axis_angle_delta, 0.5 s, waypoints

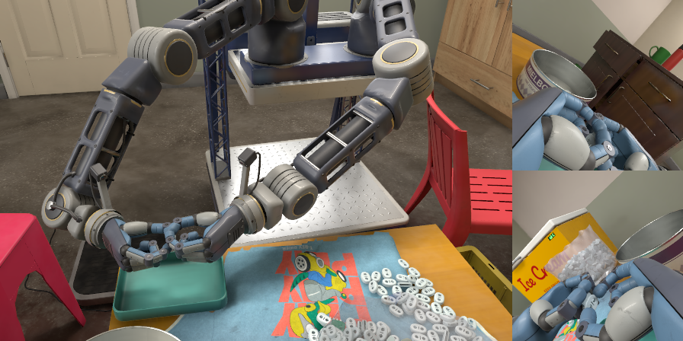R 725 -433 101, 18 98 0, 98 -18 0, 9, tips 14 23 91, 15 53 92, 5 38 53, -9 36 47. L 725 -443 117, -23 -97 -3, -97 23 10, 0, tips 15 -33 90, 16 -42 91, 6 -37 58, -8 -34 52. Camera 1205 -410 520, -83 18 -53, 22 98 -1

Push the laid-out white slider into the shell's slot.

right position: 0.0 0.0 0.0; rotation: -0.55 0.26 -0.79 0.2; gripper: 0.0; thumb: 0.0 0.7 -0.3; index: 0.1 -0.8 -0.4; ring: 0.0 0.0 0.0
left position: 0.0 0.0 -0.2; gripper: 0.1; thumb: 0.0 -0.2 -0.1; index: 0.0 0.1 -0.1; middle: 0.0 0.0 0.0; ring: 0.0 -0.1 -0.1
